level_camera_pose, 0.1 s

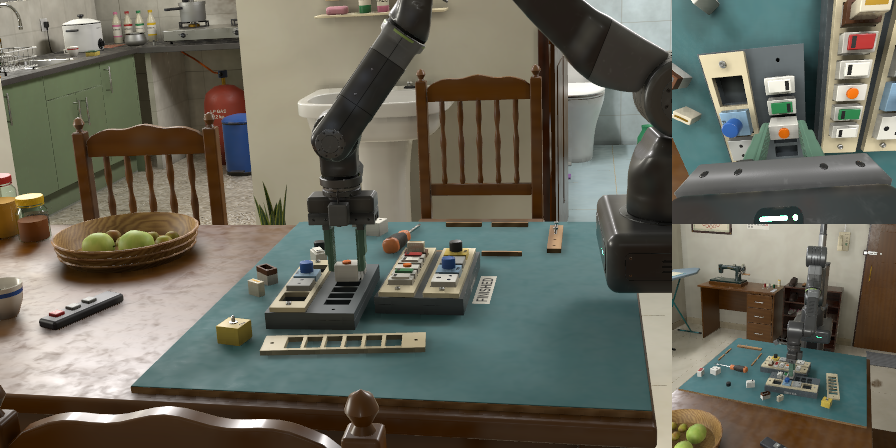R -15 497 1566, 0 100 0, 98 0 -20, 39. Base. Camera 573, -2 26 96, 100 7 0
R496624642500600500598500480039 B500500500

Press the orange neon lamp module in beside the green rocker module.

R496626641500600500598500480029
